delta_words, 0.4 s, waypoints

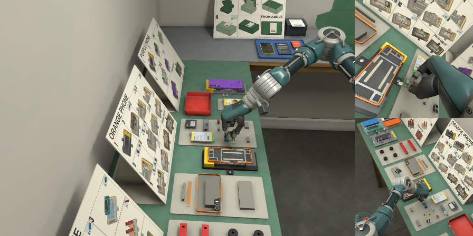R 179 778 961, 0 100 -1, -99 0 10, 1, tips 14 35 125, 16 55 126, 6 45 63, -10 41 57, -22 42 51. Base. Camera 833, -1 59 81, 100 2 0

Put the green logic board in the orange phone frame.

R left 55 down 9 near 69 tipnear 2 ccw 1 close 1t502514496i502487495m500500500r499502499l501500500 B500500500
